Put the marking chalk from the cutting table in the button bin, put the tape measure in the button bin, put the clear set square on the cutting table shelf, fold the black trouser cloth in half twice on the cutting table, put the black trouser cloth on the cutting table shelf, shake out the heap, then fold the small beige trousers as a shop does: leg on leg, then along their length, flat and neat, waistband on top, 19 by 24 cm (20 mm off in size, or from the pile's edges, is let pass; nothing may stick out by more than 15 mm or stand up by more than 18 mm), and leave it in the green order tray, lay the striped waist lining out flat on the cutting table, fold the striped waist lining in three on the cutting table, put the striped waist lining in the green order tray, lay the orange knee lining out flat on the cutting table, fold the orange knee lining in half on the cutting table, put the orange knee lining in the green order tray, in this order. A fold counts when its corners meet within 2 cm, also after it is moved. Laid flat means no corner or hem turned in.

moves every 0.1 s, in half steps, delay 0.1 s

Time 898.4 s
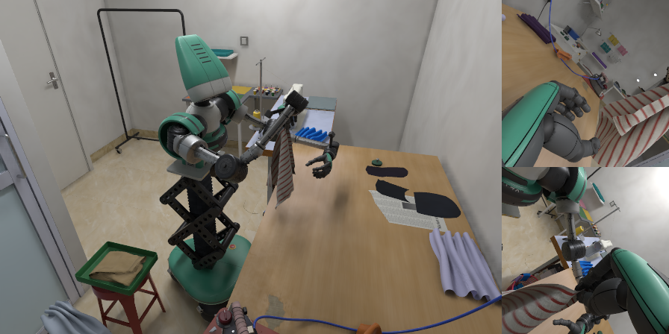C530 R534624545516593532469474591000t514541624i521548625m504545625r487547621l472549610e480641489 L568682563408511463463501593041t515481624i521425625m504425625r488424622l473422610e527665631

hold
L500500500
hold
hold
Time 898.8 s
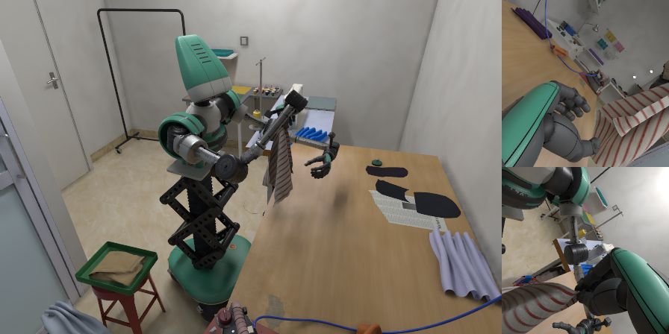C530 R532624546515593532466474591000t514541624i521548625m504545625r487547621l472549610e480641490 L567682563407511465465500594041t515481624i521425625m504425625r488424622l473422610e527665630

hold
hold
hold
hold
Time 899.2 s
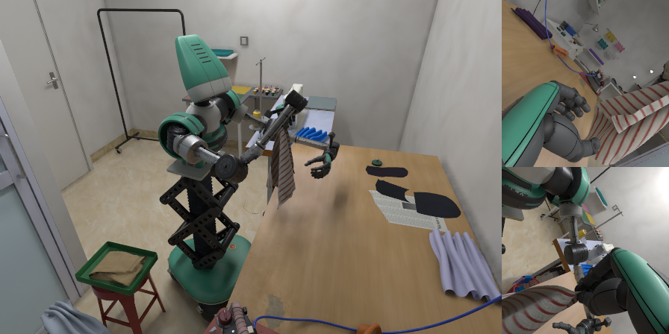C530 R532624546515593532466474591000t514541624i521548625m504545625r487547621l472549610e480641490 L567682563407511465465500594041t515481624i521425625m504425625r488424622l473422610e527665630

hold
hold
hold
hold
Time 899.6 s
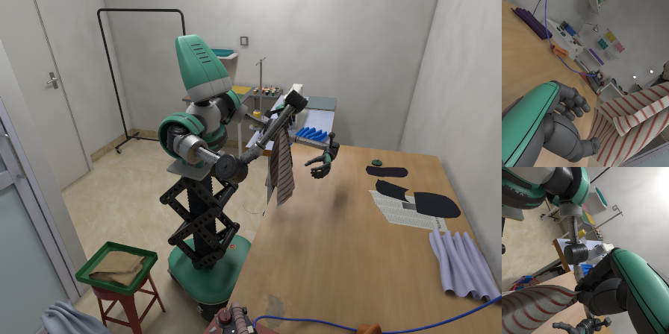C530 R532624546515593532466474591000t514541624i521548625m504545625r487547621l472549610e480641490 L567682563407511465465500594041t515481624i521425625m504425625r488424622l473422610e527665630

hold
hold
hold
hold
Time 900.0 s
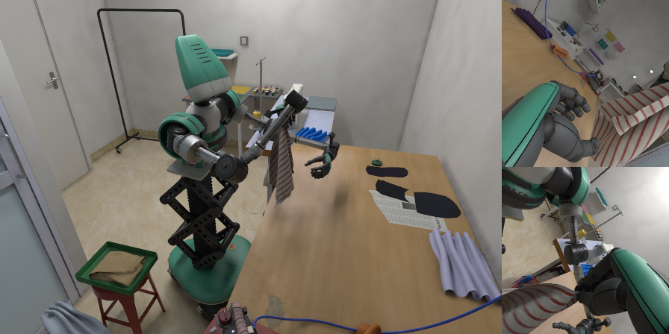C530 R532624546515593532466474591000t514541624i521548625m504545625r487547621l472549610e480641490 L567682563407511465465500594041t515481624i521425625m504425625r488424622l473422610e527665630

hold
hold
hold
hold
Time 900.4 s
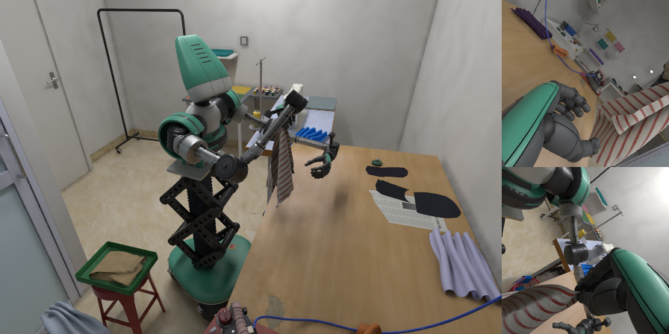C530 R532624546515593532466474591000t514541624i521548625m504545625r487547621l472549610e480641490 L567682563407511465465500594041t515481624i521425625m504425625r488424622l473422610e527665630

hold
hold
hold
hold
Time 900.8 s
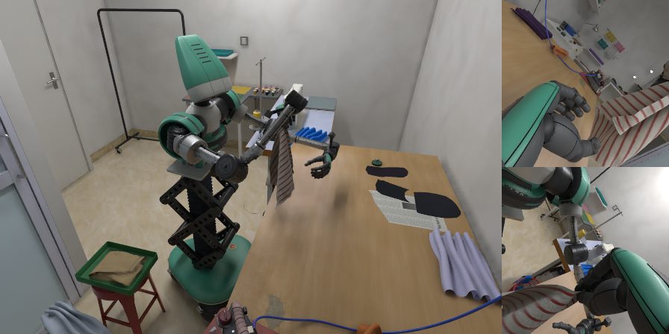C530 R532624546515593532466474591000t514541624i521548625m504545625r487547621l472549610e480641490 L567682563407511465465500594041t515481624i521425625m504425625r488424622l473422610e527665630

hold
hold
hold
hold
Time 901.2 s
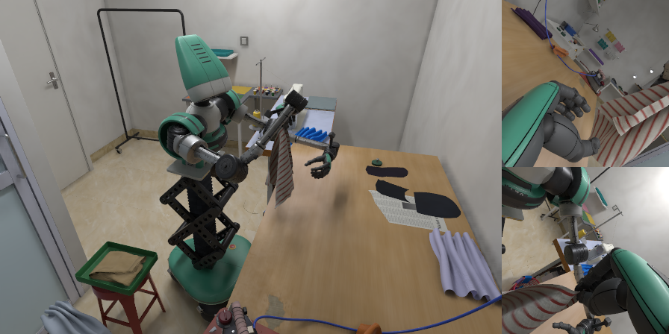C530 R532624546515593532466474591000t514541624i521548625m504545625r487547621l472549610e480641490 L567682563407511465465500594041t515481624i521425625m504425625r488424622l473422610e527665630

hold
hold
hold
hold
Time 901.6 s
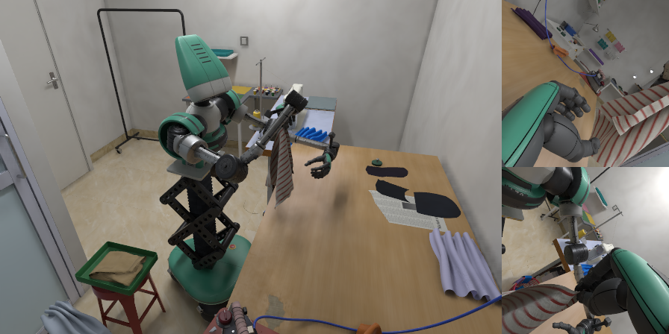C530 R532624546515593532466474591000t514541624i521548625m504545625r487547621l472549610e480641490 L567682563407511465465500594041t515481624i521425625m504425625r488424622l473422610e527665630

hold
hold
hold
hold
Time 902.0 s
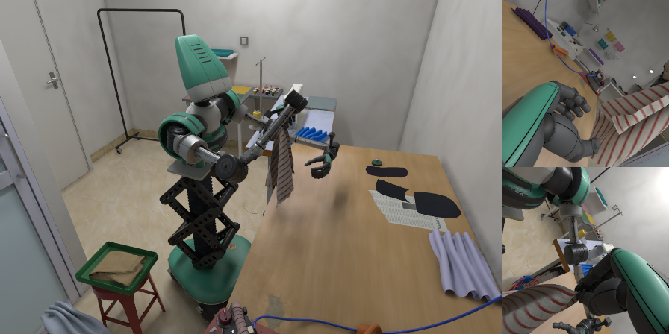C530 R532624546515593532466474591000t514541624i521548625m504545625r487547621l472549610e480641490 L567682563407511465465500594041t515481624i521425625m504425625r488424622l473422610e527665630

hold
hold
hold
hold
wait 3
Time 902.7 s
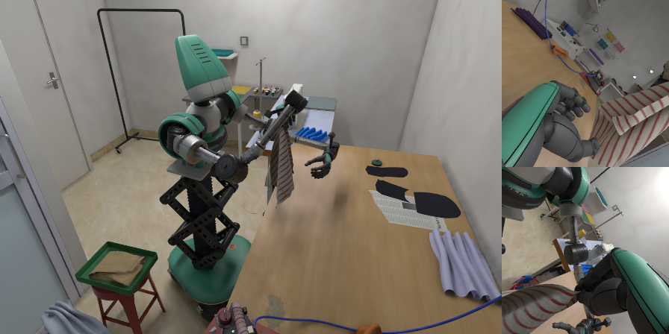C530 R532624546515593532466474591000t514541624i521548625m504545625r487547621l472549610e480641490 L567682563407511465465500594041t515481624i521425625m504425625r488424622l473422610e527665630

hold
hold
hold
hold
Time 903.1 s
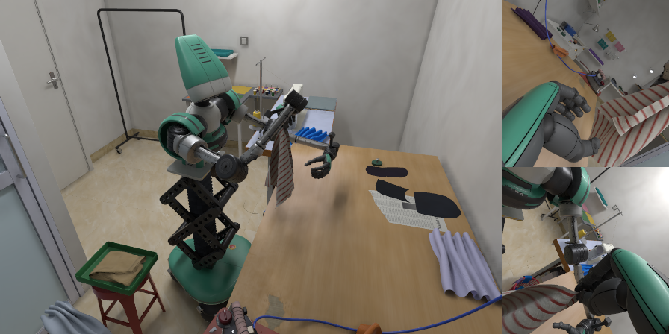C530 R532624546515593532466474591000t514541624i521548625m504545625r487547621l472549610e480641490 L567682563407511465465500594041t515481624i521425625m504425625r488424622l473422610e527665630

hold
hold
L498492496
L495486492
L493478489
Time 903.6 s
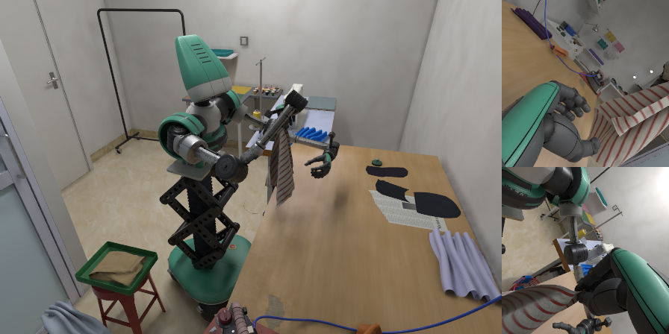C530 R532624546515593532466474591000t514541624i521548625m504545625r487547621l472549610e480641490 L567681562407511465465500594041t515481624i521425625m504425625r488424622l473422610e527665630

L490472485
L490466483
L490468483
L493474487
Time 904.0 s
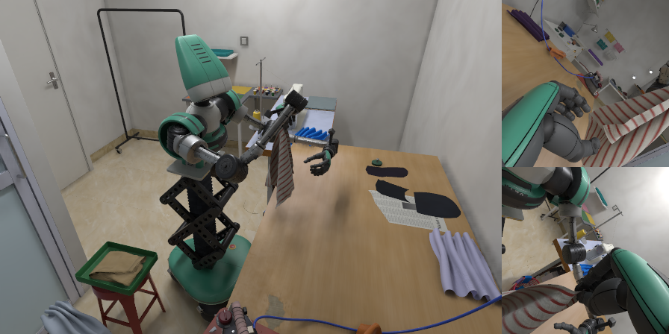C530 R532624546515593532466474591000t514541624i521548625m504545625r487547621l472549610e480641490 L565675559407511465465500594041t515481624i521425625m504425625r488424622l473422610e526668632

L493482491
L495490494
hold
hold
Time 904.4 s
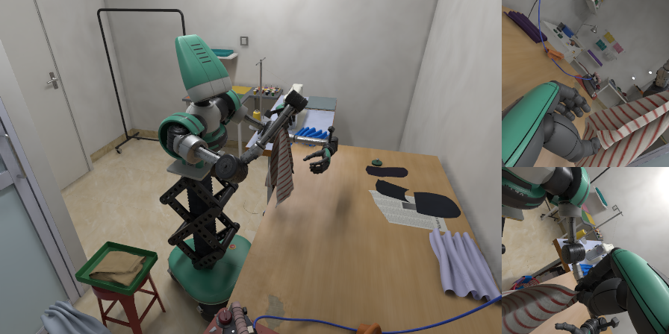C530 R532624546515593532466474591000t514541624i521548625m504545625r487547621l472549610e480641490 L564672558407511465465500594041t515481624i521425625m504425625r488424622l473422610e525669632

hold
L496502498498502502500t500503500i500497500m500497500r500497500l500497499
L491506495
L487508491500504502500l500497500
L483510488500506502500
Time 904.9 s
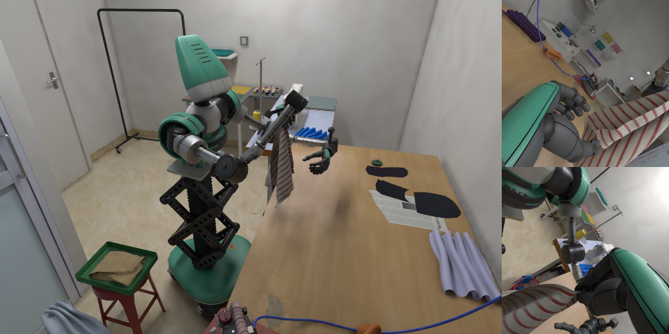C530 R532624546515593532466474591000t514541624i521548625m504545625r487547621l472549610e480641490 L563673557406510466466500594045t515483624i521423625m504423625r488422622l473420609e525669632

L480510486498508504500
L481512488498508504500
L481510488498506502500
L481510488498506502500
